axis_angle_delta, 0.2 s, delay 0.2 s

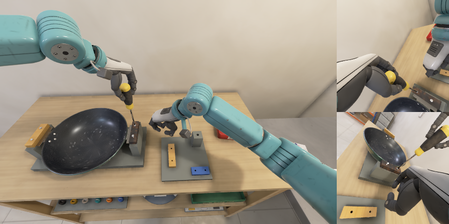R 457 0 142, 0 0 -100, 49 87 0, 6, tips 17 32 106, 18 63 108, 6 43 75. L 513 115 293, -1 0 -100, -88 48 1, 22, tips 15 -26 124, 24 -64 126, 6 -63 125. Base. Head -3 46. Camera 145 -4 576, 70 -4 -72, -5 -100 0

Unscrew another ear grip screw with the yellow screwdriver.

right position: 0.0 0.0 0.0; gripper: 0.6; thumb: 0.0 -0.1 0.0; index: 0.0 0.0 0.0; middle: 0.0 0.0 0.0
left position: 0.3 0.2 -0.2; rotation: 0.01 -0.01 1.00 50.7; gripper: 0.8; thumb: 0.2 -2.3 -0.7; index: -0.1 1.3 -0.4; middle: 0.0 1.0 -0.4
base: 0.0 0.0 0.0
